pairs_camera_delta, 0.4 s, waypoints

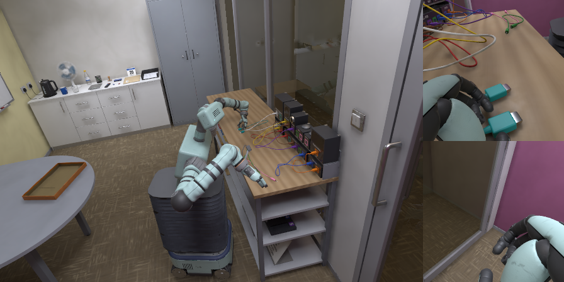R 229 188 1177, 59 59 55, 37 41 -83, 13, tips 14 21 90, 14 57 91, 5 37 62. L 234 -98 2156, -42 89 19, -51 -40 76, 19, tips 14 -17 91, 14 -60 91, 5 -37 62. Base. Camera 1013, -13 -86 -49

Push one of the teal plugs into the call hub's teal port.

R: rotation rx=+0.1 ry=+0.0 rz=+0.0 grip=-1 thumb thumb_x=+0 thumb_y=+0 thumb_z=+0 index index_x=+0 index_y=+0 index_z=+0 middle middle_x=+0 middle_y=+0 middle_z=-1 | L: position x=-1 y=+7 z=+2 rotation rx=-1.6 ry=+0.6 rz=-0.6 grip=-8 thumb thumb_x=+0 thumb_y=-5 thumb_z=+0 index index_x=+1 index_y=+8 index_z=+0 middle middle_x=+0 middle_y=+0 middle_z=-1 | base forward=+0 left=+0 turn_left=+0.0
